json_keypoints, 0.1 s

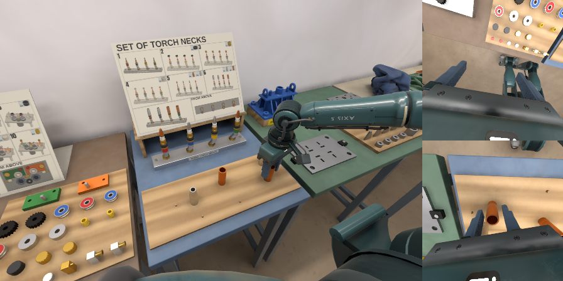R 383 -363 852, 0 0 -100, -24 97 0, 41. L 314 363 1067, 0 0 -100, 0 -100 0, 110. Base. Head -24 41. Camera 107 -35 1314, 69 -31 -66, -41 -91 0
{"right": {"points": [383.0, -363.6, 972.5, 390.0, -392.6, 852.4, 375.7, -333.7, 852.6]}, "left": {"points": [314.4, 363.4, 1186.9, 314.3, 298.5, 1066.9, 314.3, 428.5, 1066.9]}, "base": [0.0, 0.0, 0.000], "head": [-0.419, 0.714]}

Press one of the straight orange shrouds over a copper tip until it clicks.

{"right": {"points": [382.9, -363.5, 960.5, 390.0, -392.6, 840.4, 375.7, -333.7, 840.6]}, "left": {"points": [314.1, 363.7, 1186.9, 314.0, 298.7, 1066.9, 314.0, 428.7, 1066.9]}, "base": [-0.1, -0.1, 0.000]}
